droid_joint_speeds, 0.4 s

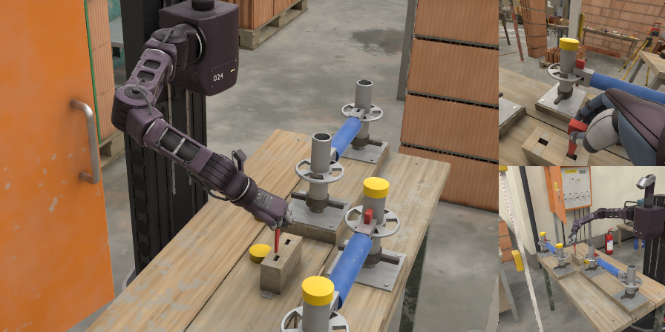R joints 80 67 -95 70 133 -47 -21, 539 -337 898, -12 49 -87, 98 22 -1, 9, tips 13 29 104, 20 50 105, 5 50 105, -8 34 48, -18 34 44. Torso joints 630. Base. Camera 1259 -1416 1744, -52 70 -48, 80 60 1

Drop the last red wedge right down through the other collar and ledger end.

[0.25, -0.14, -0.10, 0.52, -0.52, 0.26, 0.86, 1.00, 0.000, 0.000, 0.000, 0.000, 0.000, 0.000, 0.000, 0.000, 0.000, 0.000, 0.004, -0.004, -0.001, 0.002, -0.002, 0.000, 0.000, 0.000, 0.000]
